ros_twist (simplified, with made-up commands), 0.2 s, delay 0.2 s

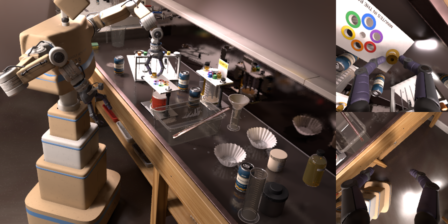R 414 -420 249, 54 17 -82, 3 -98 -18, 84, tips 0 -51 146, 0 50 146. L 453 177 197, 0 0 -100, -99 11 0, 30, tips 0 23 146, 0 -23 147. Base. Camera 970 -1657 1059, -19 84 -50, 96 26 7

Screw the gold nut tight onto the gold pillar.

right_twist: {linear: {x: 0.000, y: 0.000, z: 0.000}, angular: {x: 0.00, y: 0.00, z: 0.00}}
right_gripper: {position: 0.084}
right_thumb: {thumb_x: 0.000, thumb_y: 0.000, thumb_z: 0.000}
right_index: {index_x: 0.000, index_y: 0.000, index_z: 0.000}
left_twist: {linear: {x: 0.000, y: 0.000, z: 0.000}, angular: {x: 0.00, y: 0.00, z: 0.00}}
left_gripper: {position: 0.008}
left_thumb: {thumb_x: 0.000, thumb_y: 0.004, thumb_z: 0.000}
left_index: {index_x: 0.000, index_y: 0.012, index_z: 0.000}
cmd_vel: {linear: {x: 0.000, y: 0.000}, angular: {z: 0.00}}
